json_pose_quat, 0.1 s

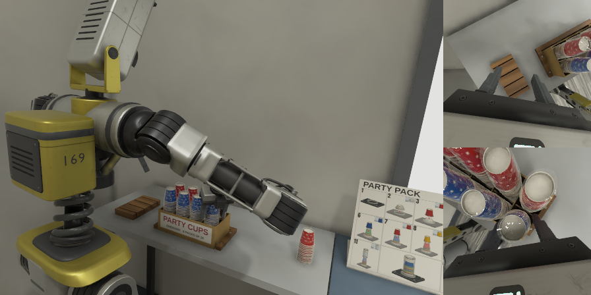R 378 -150 114, 25 31 -92, 77 -64 -1, 63. L 416 227 198, 34 -23 -91, -57 -82 0, 63. Base. Camera -374 -617 555, 84 50 -22, 52 -85 7
{"right": {"position": [0.378, -0.150, 0.114], "rotation": [0.092, -0.887, -0.416, -0.181], "gripper": 0.063}, "left": {"position": [0.416, 0.227, 0.198], "rotation": [0.063, 0.933, -0.292, 0.200], "gripper": 0.063}, "base": [0.000, 0.000, 0.000]}

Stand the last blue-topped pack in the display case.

{"right": {"position": [0.378, -0.150, 0.143]}}
